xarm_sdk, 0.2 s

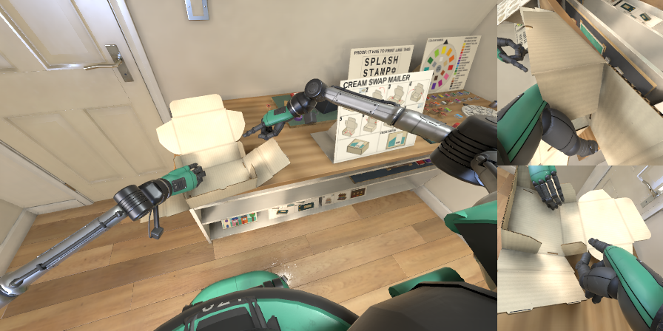R 546 -216 894, 1 3 -100, 39 92 3, 0, tips 33 82 89, 26 139 103, 5 32 93, -9 30 93, -22 42 107. L 499 101 821, 77 14 -62, -11 99 9, 74, tips 15 -3 125, 18 -92 125, 4 -91 125, -13 -88 121, -28 -89 109. Base. Head -14 45. Camera 122 -20 1309, 61 -17 -77, -24 -97 3
right.set_servo_cartesian([545.5, -216.5, 894.1, 178.2, -0.3, 156.8])
right.set_gripper_position(0)
right.move_thumb(32.5, 82.3, 88.7)
right.move_index(26.4, 138.9, 102.6)
right.move_middle(5.4, 32.0, 93.0)
right.move_ring(-8.9, 29.9, 92.8)
right.move_little(-22.1, 41.9, 107.0)
left.set_servo_cartesian([498.8, 101.5, 820.7, 171.7, 51.1, 179.9])
left.set_gripper_position(655)
left.move_thumb(15.1, -2.8, 124.6)
left.move_index(17.9, -92.5, 125.2)
left.move_middle(4.3, -91.1, 125.3)
left.move_ring(-12.6, -87.9, 121.4)
left.move_little(-27.7, -89.2, 109.2)
base.move(0.0, 0.0, 0.0)
head.move(-14.1, 44.9)

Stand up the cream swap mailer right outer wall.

right.set_servo_cartesian([578.0, -248.9, 859.8, 176.6, -0.2, 151.3])
right.move_thumb(29.5, 83.3, 87.7)
right.move_index(26.4, 142.9, 98.5)
right.move_middle(5.4, 27.0, 83.9)
right.move_ring(-7.9, 24.9, 83.8)
right.move_little(-18.1, 41.2, 105.2)
left.set_servo_cartesian([498.6, 104.1, 810.9, 169.7, 51.6, 178.6])
left.set_gripper_position(657)
left.move_thumb(15.1, -2.6, 124.6)
left.move_index(21.2, -93.3, 125.5)
left.move_middle(4.2, -90.7, 125.5)
left.move_ring(-12.6, -87.7, 121.4)
left.move_little(-27.7, -89.6, 109.0)
base.move(0.0, -0.1, 0.0)
head.move(-14.2, 44.9)
